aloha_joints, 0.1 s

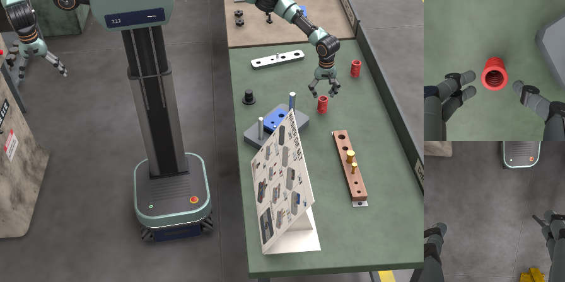R joints -7 146 123 -41 56 111, 397 -331 1361, 0 0 -100, 0 100 0, 126, tips 0 -75 146, 12 74 147, -12 74 147. L joints -11 69 57 77 -69 57, 310 724 1016, 1 1 -100, 0 -100 -1, 49, tips 0 34 145, 12 -33 146, -12 -33 147. Torso joints 940. Base. Camera 1863 133 2358, -71 5 -70, 14 99 -7
[-0.188, 1.197, 0.992, 1.349, -1.197, 0.994, 0.39, 0.000, 0.034, 0.145, 0.012, -0.033, 0.146, -0.012, -0.033, 0.147, -0.119, 2.557, 2.152, -0.715, 0.982, 1.941, 1.00, 0.000, -0.075, 0.146, 0.012, 0.074, 0.147, -0.012, 0.074, 0.147, 0.940, 0.000, 0.000, 0.000]

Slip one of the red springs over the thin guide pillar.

[-0.102, 1.123, 0.922, 1.260, -1.209, 0.952, 0.40, 0.000, 0.034, 0.145, 0.012, -0.034, 0.146, -0.012, -0.032, 0.147, -0.122, 2.560, 2.150, -0.712, 0.980, 1.938, 1.00, 0.000, -0.075, 0.146, 0.012, 0.074, 0.147, -0.012, 0.074, 0.147, 0.940, 0.000, 0.000, 0.000]
